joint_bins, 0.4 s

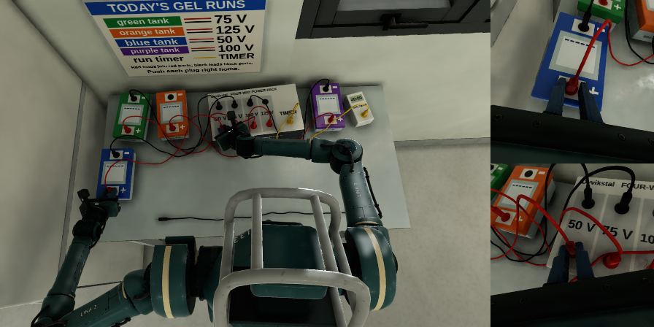R joints 72 6 -100 81 -147 50 67, 541 120 110, 59 38 -71, 54 -84 -1, 12. L joints 105 120 -138 112 -119 16 8, 325 522 88, 72 2 -69, 2 -100 -1, 21. Torso joints 457. Base. Camera 60 59 1193, 30 -1 -95, -3 -100 0

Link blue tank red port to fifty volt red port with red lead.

125 131 128 132 117 127 134 0 128 129 129 129 128 128 128 48 128 128 128 128
